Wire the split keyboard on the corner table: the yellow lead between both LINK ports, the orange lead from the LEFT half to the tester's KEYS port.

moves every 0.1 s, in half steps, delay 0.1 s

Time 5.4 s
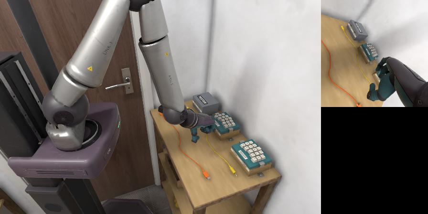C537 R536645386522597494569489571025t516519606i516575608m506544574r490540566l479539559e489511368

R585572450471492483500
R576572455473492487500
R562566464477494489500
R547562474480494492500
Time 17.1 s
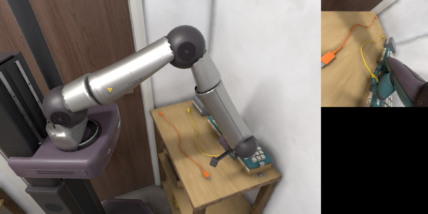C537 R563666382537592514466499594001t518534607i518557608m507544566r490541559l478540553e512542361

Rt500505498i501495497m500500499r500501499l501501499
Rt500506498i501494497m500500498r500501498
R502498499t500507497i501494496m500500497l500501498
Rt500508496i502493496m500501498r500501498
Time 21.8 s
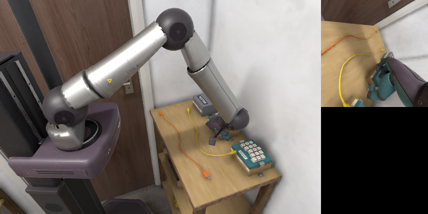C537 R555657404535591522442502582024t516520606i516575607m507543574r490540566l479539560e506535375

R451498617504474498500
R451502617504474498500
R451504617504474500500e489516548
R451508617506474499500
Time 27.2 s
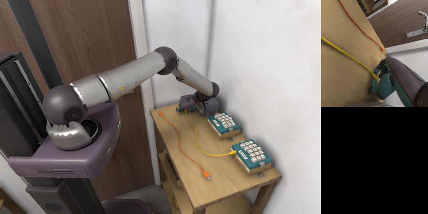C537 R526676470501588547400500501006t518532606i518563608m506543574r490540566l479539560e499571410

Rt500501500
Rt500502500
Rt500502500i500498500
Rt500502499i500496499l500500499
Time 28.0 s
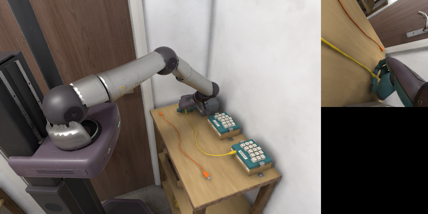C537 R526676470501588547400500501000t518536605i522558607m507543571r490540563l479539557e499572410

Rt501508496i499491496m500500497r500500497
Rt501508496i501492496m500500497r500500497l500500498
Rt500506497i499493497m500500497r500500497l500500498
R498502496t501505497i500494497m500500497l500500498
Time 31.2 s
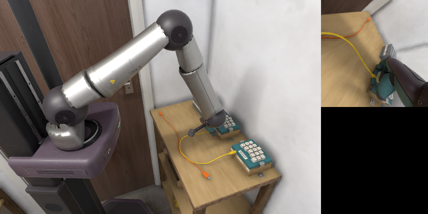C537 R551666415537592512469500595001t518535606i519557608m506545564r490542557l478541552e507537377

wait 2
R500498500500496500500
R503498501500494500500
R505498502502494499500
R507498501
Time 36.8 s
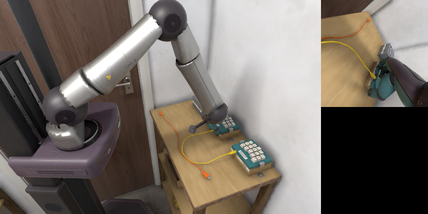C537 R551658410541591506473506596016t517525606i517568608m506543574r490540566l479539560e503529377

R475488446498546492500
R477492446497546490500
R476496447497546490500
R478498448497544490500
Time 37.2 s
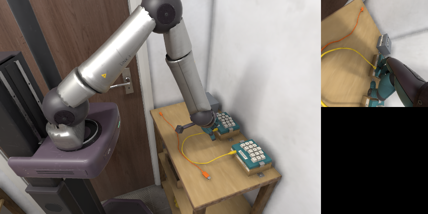C537 R548656400545589493501507600016t517525606i517569608m506543574r490540566l479539560e500523373

R480500447497544490500
R483500448497546490500
R483502448497546490500
R481504449497546490500
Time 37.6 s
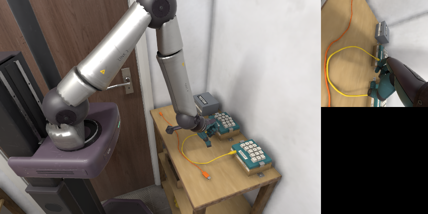C537 R544656391546586480528508596016t517525606i517569608m506543574r490540566l479539559e497522379

R481506449497546490500
R481510449497546490500
R482512451497546490500
R482516451497546490500
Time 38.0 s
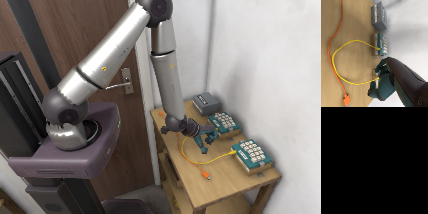C537 R541657381543584466553507584016t517525606i517569608m506543574r490540566l479539560e495525387

R481518449497544490500
R483522448497544490500
R483528448497544490500
R484538454498544492500
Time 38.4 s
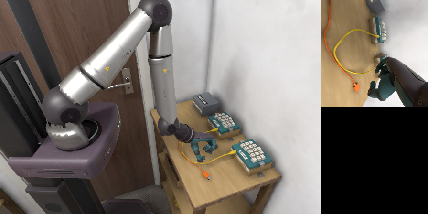C537 R538661372537581454574504567016t517525606i517569608m506543574r490540566l479539559e495530394

R486544463498542492500
R489544474499532494500
R492536484497522495500
R495522491
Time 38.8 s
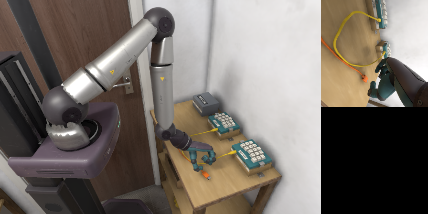C537 R536668365528579446589501546016t517525606i517569608m506543574r490540566l479539560e497540401

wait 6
R499500498
hold
hold
R496502497501492502500
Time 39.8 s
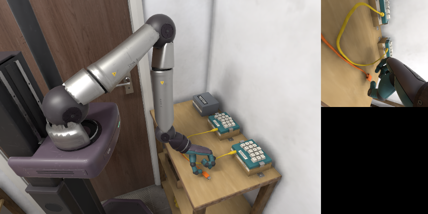C537 R535671364526578444591500542016t517525606i517569608m506543574r490540566l479539560e498544403

R495506498503482501500
R492508497503476501500
R490510498503474501500
R493514499
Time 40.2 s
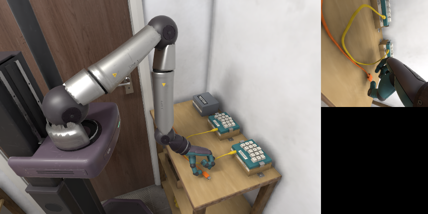C537 R535672364530579447587500549016t517525606i517569608m506543574r490540566l479539560e500545401

R497518499500490500500
R499520498
R499520498
hold
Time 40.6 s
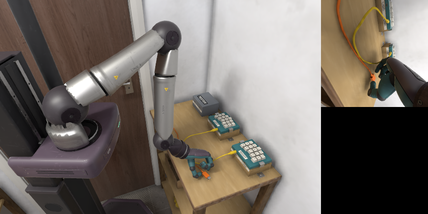C537 R535675364534579449583500556016t517525606i517569608m506543574r490540566l479539560e502549400

hold
hold
Rt501505500i501495500
hold
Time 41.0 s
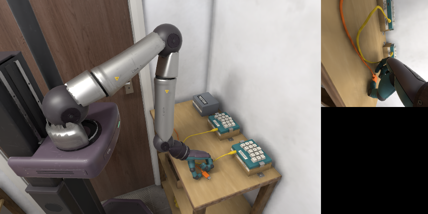C537 R535676364535579449583500556016t517525606i517568608m506543574r490540566l479539560e502550400

hold
Rt500502500i500495500
hold
R496502497t500498500i500499500
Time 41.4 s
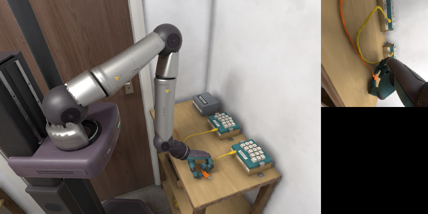C537 R535676365535579449583500556008t517530606i518563608m506543574r490540566l479539560e502550400

Rt501506497i502493497m500500499r500500499l500500499
Rt502514493i503486492m500500497r500500497l500500497
Rt502518491i503483490
Rt501513494i502487494m500500497r500500497l501500497
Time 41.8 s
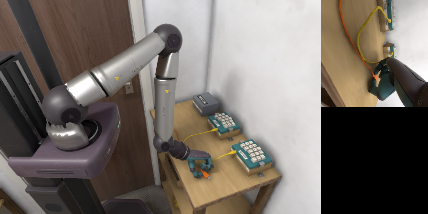C537 R535676364535579449583500556005t518532605i519561606m506543572r490540564l479539558e502550400

Rt501512495i501488495m500500497r500500497l501501498
Rt501511495m500500497l501501498
Rt501510495i501489495m500500497r500500497l500500498
Rt501509496i502490496m500500497l500500498
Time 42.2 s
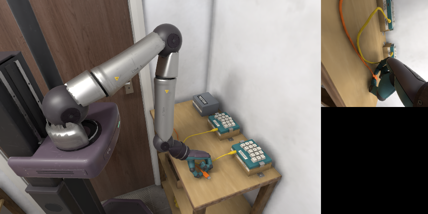C537 R535676365535579449583500556004t518533606i518561607m506543568r490540561l479540555e502550400

R498498496t501506497i502492497m500500497r500501497l500500498
R497490499t501505498i501493498m500500497l500501498
R493478499t500505498i500494498m500501498
R487460502500498500500t500503499i500495498m500501498r499501499l500501499
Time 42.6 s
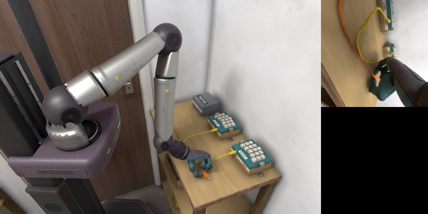C537 R535675365534579449583500556004t518532606i519560608m506543564r491541558l479541552e502550400

R482442513500490500500t500504498m500501499
R477428534500480500500r499502499
R474424560500470500500m500500501r500501500
R475428584501462502500
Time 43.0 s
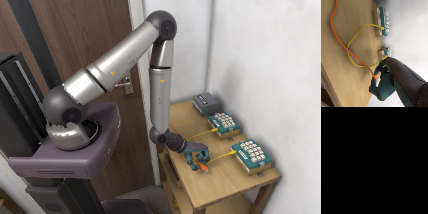C537 R532665368538579452578500562005t518532606i518560608m506545563r490542557l478541552e498541400

R478438603503458501500
R483452612503456501500
R486464615503454501500
R491474615501454502500
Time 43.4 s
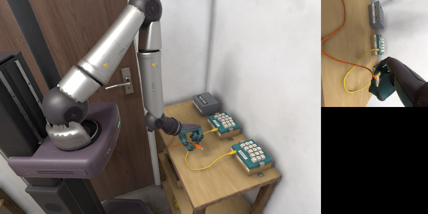C537 R529655387548580464560500580005t518532606i518560608m506544564r490542557l478541552e488528401

R494480613501454502500
R496486612501454502500
R496492612503454501500t500505497i501494497m500500499
R498496611503454501500t500506497i501493497r500501499
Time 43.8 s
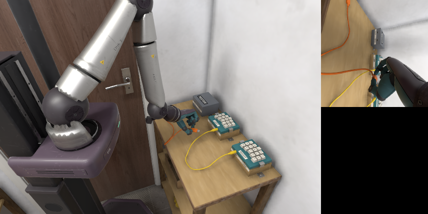C537 R528652407556580478536501593005t518532606i518560608m506544564r490542557l478541552e482522403

R501502612503454501500t500507497i501492496m500501499
R503506613501454502500t501508497i502491496l500500499
R506512614501454502500t501509496i502490495
R508518613501454502500e520528508
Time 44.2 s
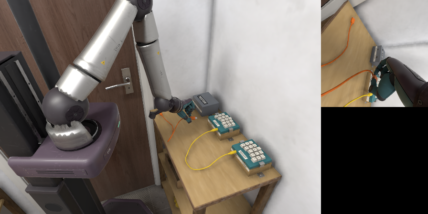C537 R529653428559581495509500600005t518532607i518560608m506545563r490543556l478541551e482523403

R511524606503458501500
R514528598503462501500t501508496i502491496
R516530584503468501500
R518532571501474502500
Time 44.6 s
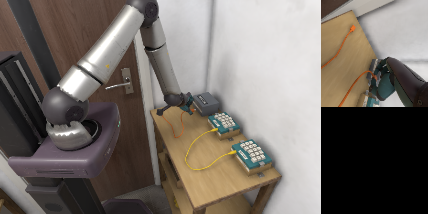C537 R531657448558581510484500599005t518532606i519560608m506545563r490543556l478541551e486528405

R519532555501478502500
R523530542501484502500t501507497i500492496
R521524528502488499500i500493496
R520516517
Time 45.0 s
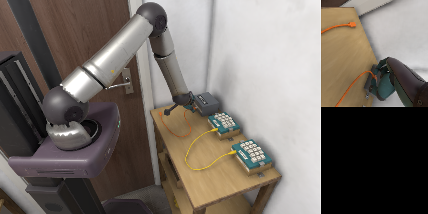C537 R535663458555582517471500596005t518532607i519560608m506545563r490543556l478541551e492536405

R513508509t500504498i500495497
Rt500503498i500497498m500499501l500500501
R502500499m500499502r500499502l501500502
Ri501496498m500499503
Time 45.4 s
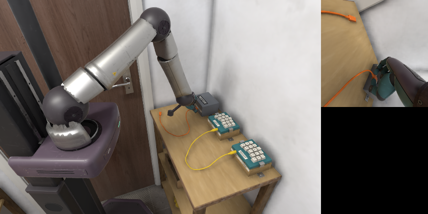C537 R537665460555581518470499595005t518532607i518560608m506545564r490543556l478541551e494539405

hold
Ri501495498m500500501
R497498499502498499500m500500499
R496498502503498496500
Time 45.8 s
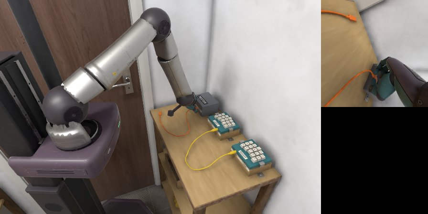C537 R538665460555581518470499595005t518532606i518560608m506544566r490542558l479541553e494540404

R498498501503498496500
hold
R500498500
R503498501
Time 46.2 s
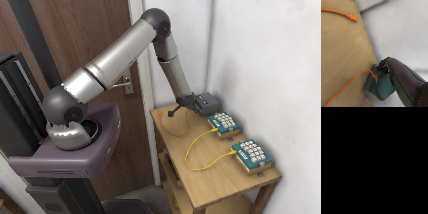C537 R538665460557580520469499595005t518532606i518560608m506544565r490542558l479541553e494540405

R505498502
R507498501
R506496499
R504496500
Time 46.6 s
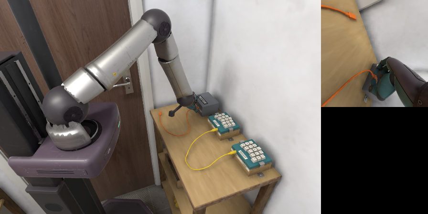C537 R539665461556580520468499595005t518532606i518560608m506544565r490542558l479541553e494540405

Rt500504499r500500499
R502498499t500505498i501494497m500501499l500500499
Rt500506498i501493497r500501498
Rt500507497i501492496m500501498
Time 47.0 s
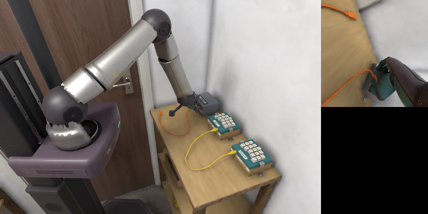C537 R539665461556580520468499595005t518532606i518560608m506545564r490542557l479541552e495540404

Rt501512494i502488493m500499500
R502498499499498498500t502519489i504482488m500500501r499500500
R504498498498496496500t502521488i504480487m500500501
R506498499496494496500m500500499
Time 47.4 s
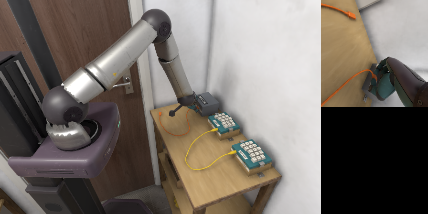C537 R539665461557580520468499595005t519532606i518560608m506545564r490543557l478541552e495541404

R506498499494492496500r500500499
R507498501495492498500m500500499l500500499
R510498502495494498500
R510498502
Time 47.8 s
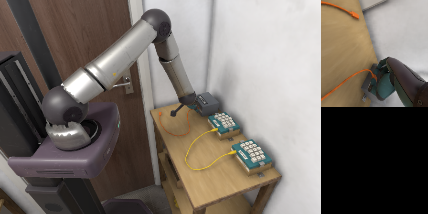C537 R539665461557580520464503593005t519532606i519560608m506545563r490543556l478541551e495540404

R510498502
R510498502
R510498502
hold
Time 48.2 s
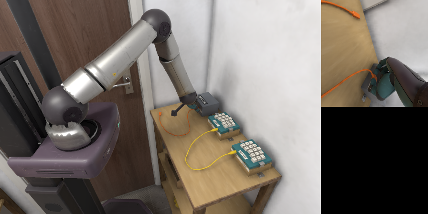C537 R540665461557580519463504593005t519532606i519560608m506545563r490543556l478541551e495540404

hold
R511498504
R513498503500502500500
hold
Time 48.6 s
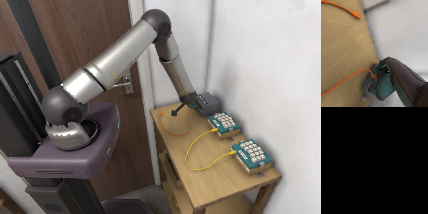C537 R540665461557580519463504593005t520532606i519560608m506545563r490543556l478541551e495541404

R515496504
R515496504
hold
R515496504
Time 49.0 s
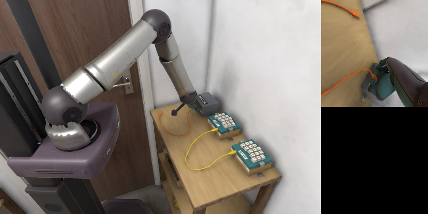C537 R540665461557580519463504593005t521532606i519560608m506545563r490543556l478541551e495541404

hold
R509498500502500499500
hold
hold
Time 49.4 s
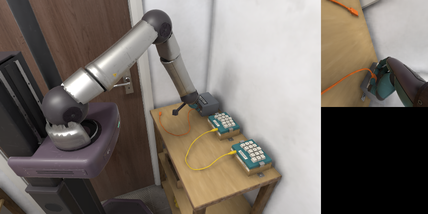C537 R541665461557580519464504593005t521532606i519559608m506545563r490543556l478541551e495541404

R499498498
R494498496500500500500t499517491i502484491
R492498497t499506497i500494497
Rt500499500i500501500
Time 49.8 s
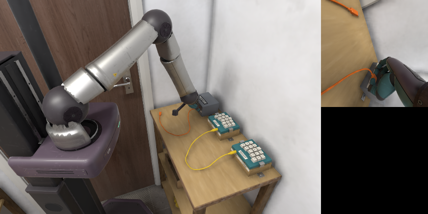C537 R541665461557580519464504593005t520532607i519559608m506545563r490543556l478541551e495541404

Rt501496500i500503500
Rt501494500i500505499
Rt499492500i499508499m500499505r500500503l500500503
Rt498497500m500498507r500499504l500499503
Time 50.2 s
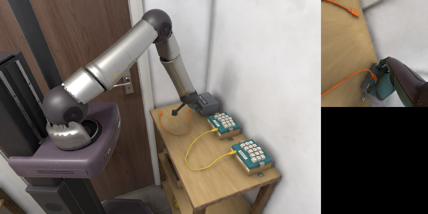C537 R541665461557580519464504593012t521527607i519564608m506545563r490543556l478541551e495541404

Rt497499500i499503500m500498507r500498507l501498506
Rt498501500m500500506r500499504l501499503
Rm500501504r500501503
Rm500501503r500500502l500500502
